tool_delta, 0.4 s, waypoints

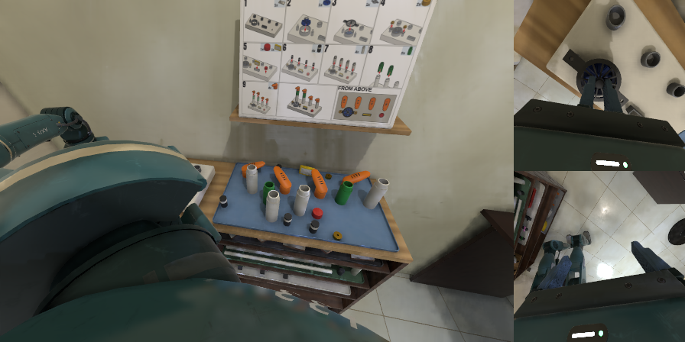R 427 277 -194, 0 100 0, 65 0 -76, 110. L -535 418 495, -6 98 19, 95 0 33, 16. Base. Head 49 41. Camera 534, 0 66 75, 100 0 0

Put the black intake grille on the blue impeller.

R500500500 L497500513500500500492 B500500500 E499500
